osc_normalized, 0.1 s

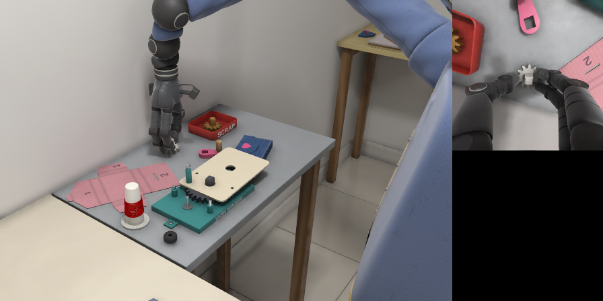R 770 -45 35, 0 -1 -100, -28 96 -1, 30, tips 0 -27 177, 15 26 178, -15 25 178. Camera -22 822 653, 50 -71 -49, -82 -58 1

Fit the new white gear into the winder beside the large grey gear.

[0.000, 0.000, 0.000, 0.000, 0.000, 0.000, 0.64, 0.000, 0.015, 0.000, 0.000, -0.012, 0.000, 0.000, -0.017, 0.000]
